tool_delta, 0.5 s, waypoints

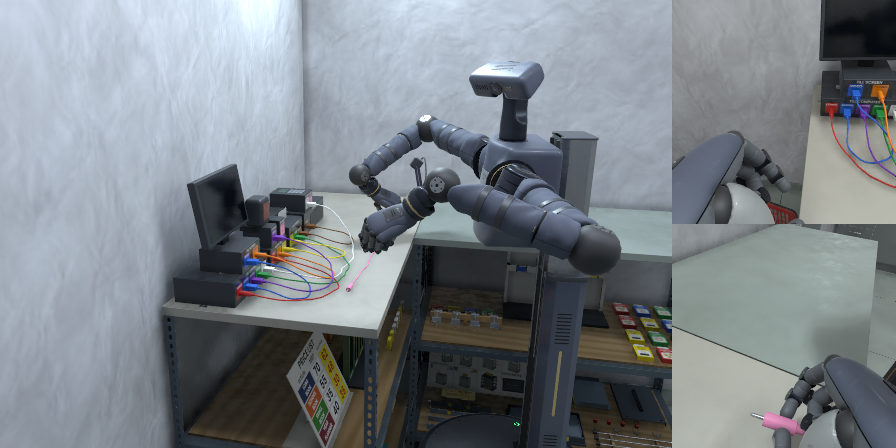R 192 583 2072, 4 87 49, 99 4 -15, 2, tips 18 34 106, 19 57 108, 7 44 66, -10 40 59, -21 40 53. L 89 432 1269, -12 86 49, 97 0 24, 15, tips 15 -26 124, 15 -68 126, 6 -43 74, -10 -40 66, -22 -40 59. Base. Camera 636, 0 29 96, 100 0 0

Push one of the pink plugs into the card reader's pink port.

R527478435527496467498t500503498i500496498m500500498r499501499l500500500 L500500500500500500499t500500500i500500499m500500500r500500500l500500499 B500500500
